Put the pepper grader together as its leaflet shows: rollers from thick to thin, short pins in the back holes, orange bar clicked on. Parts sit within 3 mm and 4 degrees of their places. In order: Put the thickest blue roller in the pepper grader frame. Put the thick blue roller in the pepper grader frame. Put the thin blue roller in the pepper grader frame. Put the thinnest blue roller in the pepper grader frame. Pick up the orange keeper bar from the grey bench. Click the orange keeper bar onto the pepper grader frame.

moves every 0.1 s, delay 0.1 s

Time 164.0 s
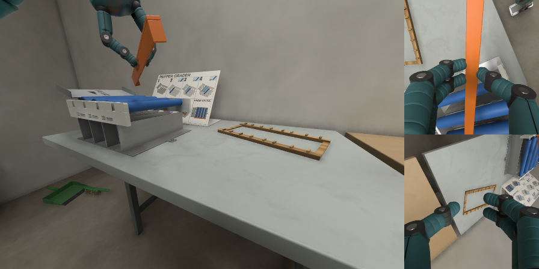C517 R587458248459573554438434542031t500475645i512524646m488523647e629476178 L466482331529596499418524448010t500514645i512487647m488487646e391469313 E534517

L456506513498483509500e482497481
Re500499500 L456506514498483510500e484494481
L455507514498483510500e486493481
L455507514497483510500e486490480
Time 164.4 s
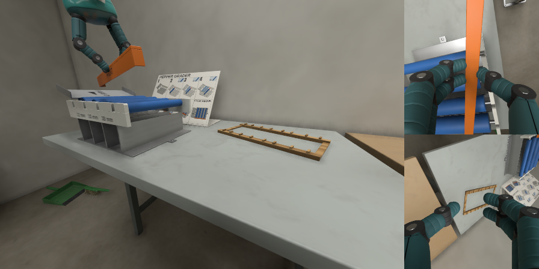C517 R587458248459573554438434542031t500475645i512524646m488523647e629476178 L444485337514599502433511427010t500514645i512487647m488487646e383468305 E534517

L457509513498484509500e487487480
L462516512498486508500e488490481
L470520509499489506500e490492483
L483520505499494504500e493492487
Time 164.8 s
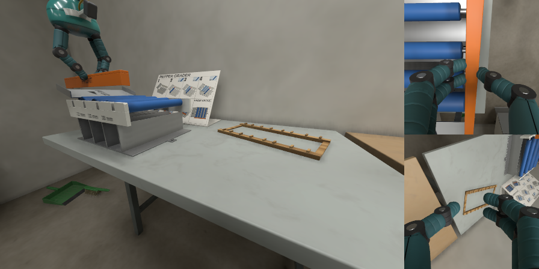C517 R587458248459573554438434542031t500475645i512524646m488523647e629476178 L426490343502600500450501413010t500514645i512487647m488487646e378464297 E534517

L494515502e496493492
hold
hold
hold
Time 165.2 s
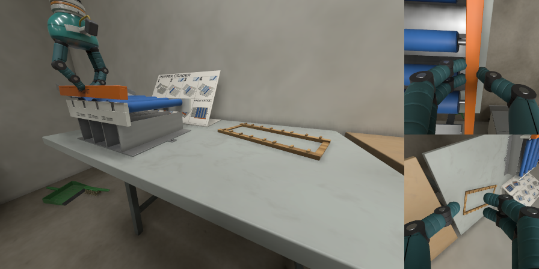C517 R587458248459573554438434542031t500475645i512524646m488523647e629476178 L424495343500600499453499412010t500514645i512487647m488487646e376461293 E534517

hold
L500501500501500500500
L499502500502500498500
L499503501503500497500e495500491
L499504502503500497500
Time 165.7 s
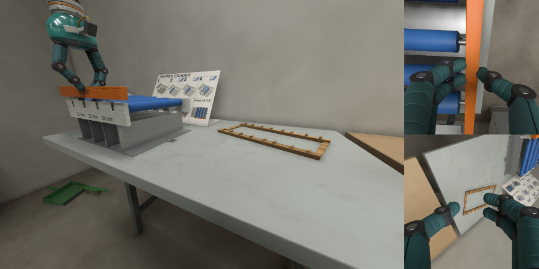C517 R587458248459574554438434542031t500475645i512524646m488523647e629476178 L423495344502600502453502412010t500514645i512487647m488487646e375462292 E534517

L499505501502500498500e496497492
L499505501t500465478e498499496
L500505500
L500505500
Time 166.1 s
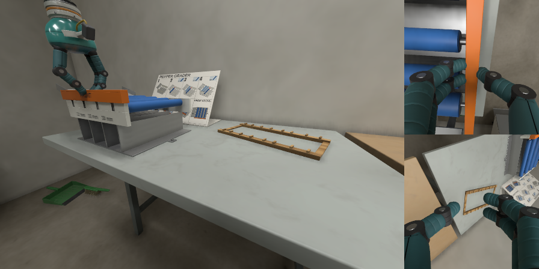C517 R587458248459573554438434542031t500475645i512524646m488523647e629476178 L423497344504600504453505412010t500514645i512487647m488487646e374461289 E534517

L500505500
L500505500
L500505501
L500505501
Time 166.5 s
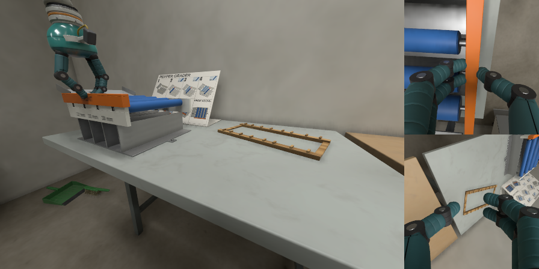C517 R587458248459574554438434542031t500475645i512524646m488523647e629476178 L423500344504600504453505412010t500514645i512487647m488487646e373462289 E534517

L501505501
L501505501
L500505500
L500505500
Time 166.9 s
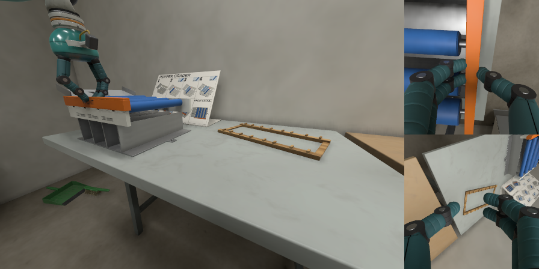C517 R587458248459573554438434542031t500475645i512524646m488523647e629476178 L423502345504600504453505412010t500514645i512487647m488487646e373462289 E534517

L500504500
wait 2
L500501501
L500503501
L500506501
L500507501
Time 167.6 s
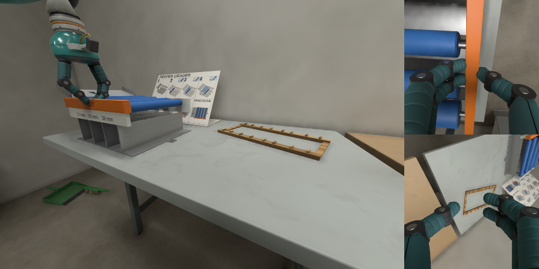C517 R587458248459573554438434542031t500475645i512524646m488523647e629476178 L423503345504600504453505412010t500514645i512487647m488487646e373462288 E534517

L500509501
L500511501
L499513501t500464477m500528486
L499515501
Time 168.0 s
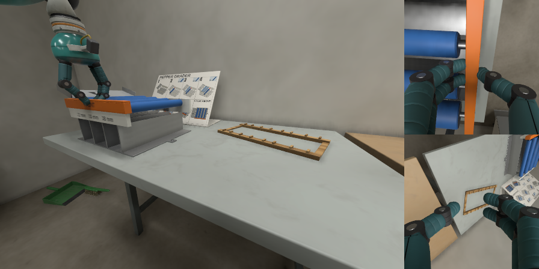C517 R587458248459573554438434542031t500475645i512524646m488523647e629476178 L423504345504600505453506412010t500514644i512487646m488487646e373463288 E534517

L500501502
hold
hold
L500502501
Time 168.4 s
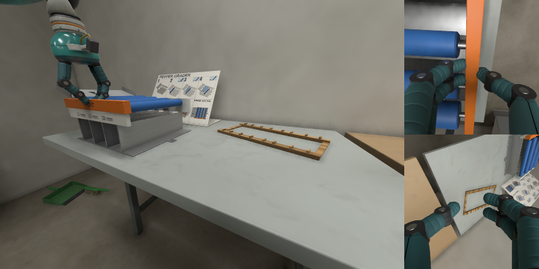C517 R587458248459574554438434542031t500475645i512524646m488523647e629476178 L423503344504600504453505412010t500514644i512487646m488487646e373463288 E534517

hold
hold
L500501501
L500500501
L500499501
L500498501
hold
L500498501
hold
hold
L500497501
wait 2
